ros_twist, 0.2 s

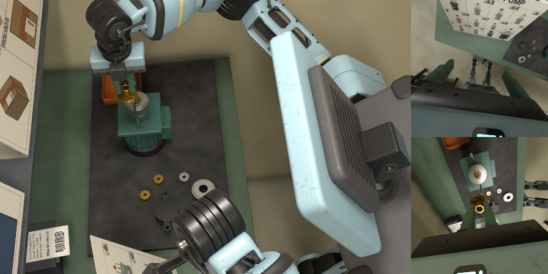R 525 -408 313, 0 1 -100, -99 16 0, 19. L 442 122 460, 0 0 -100, 0 -100 0, 110. Base. Camera 488 421 1337, -9 -54 -84, -98 22 -4

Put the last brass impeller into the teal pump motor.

right_twist: {linear: {x: -0.048, y: -0.174, z: -0.101}, angular: {x: 0.00, y: 0.00, z: 0.00}}
right_gripper: {position: 0.009}
left_twist: {linear: {x: 0.000, y: 0.000, z: 0.000}, angular: {x: 0.00, y: 0.00, z: 0.00}}
left_gripper: {position: 0.110}
cmd_vel: {linear: {x: 0.000, y: 0.000}, angular: {z: 0.00}}
